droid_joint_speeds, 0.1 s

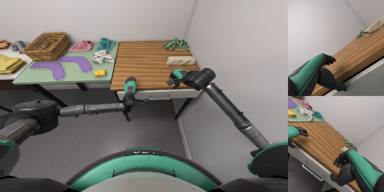R joints 15 41 -25 127 19 -72 35, 474 -165 935, 18 3 -98, 97 14 18, 26, tips 15 26 124, 21 67 125, 4 68 125, -12 68 121, -28 70 109. L joints 53 31 -96 89 -34 -66 112, 558 70 811, 64 0 -77, -77 -1 -64, 87, tips 20 -2 127, 21 -104 125, 4 -104 125, -12 -105 122, -28 -102 104. Torso joints 305. Base. Head 0 52. Camera 103 0 1349, 57 0 -82, 0 -100 0

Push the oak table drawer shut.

[0.00, 0.00, 0.00, 0.00, 0.01, 0.00, 0.00, 0.73, 0.000, 0.000, 0.000, 0.000, 0.000, 0.000, 0.000, 0.000, 0.000, 0.000, 0.000, 0.000, 0.000, 0.000, 0.000, 0.25, 0.49, 0.14, 0.78, 0.72, 0.19, -0.56, 0.15, -0.007, 0.023, 0.001, 0.000, 0.000, 0.000, 0.000, 0.000, 0.000, 0.000, 0.000, 0.000, 0.000, 0.000, 0.000, -0.002, 0.003, -0.001, 0.00, 0.00, 0.00]
